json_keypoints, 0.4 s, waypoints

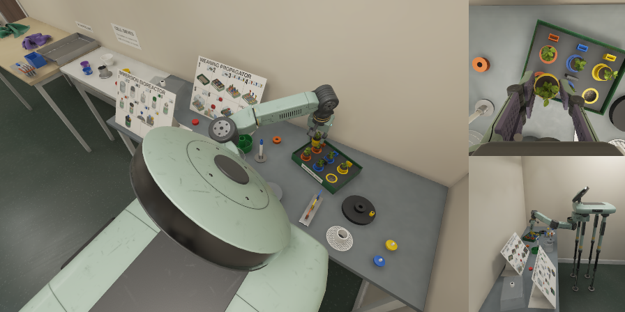R 778 13 963, 21 0 -98, -2 -100 0, 36. Base. Camera 17 -137 1736, 49 39 -78, 57 -82 -5
{"arm": {"points": [752.1, 13.1, 1080.3, 778.2, 40.8, 963.1, 777.4, -15.1, 963.0]}, "base": [0.0, 0.0, 0.000]}

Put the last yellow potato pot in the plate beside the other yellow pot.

{"arm": {"points": [708.1, -73.3, 1070.4, 738.8, -53.5, 952.9, 726.3, -105.8, 953.2]}, "base": [-0.2, -0.1, -0.001]}
